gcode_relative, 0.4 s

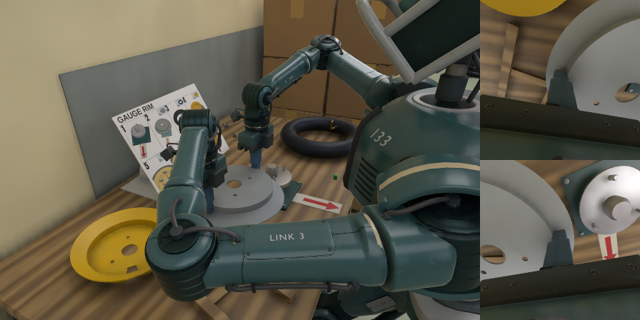R 402 -159 143, 1 2 -100, -26 -96 -2, 0. L 453 51 143, -2 -2 -100, -24 -97 2, 0. Base. Camera 178 569 584, 31 -82 -48, -94 -34 -2

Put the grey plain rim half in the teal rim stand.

T1 G91 G1 X3.0 Y-16.0 Z0.3 A0.1 B-0.2 C-0.7 S0.0
T2 G91 G1 X5.4 Y-16.4 Z-0.5 A0.2 B0.0 C-0.7 S0.0
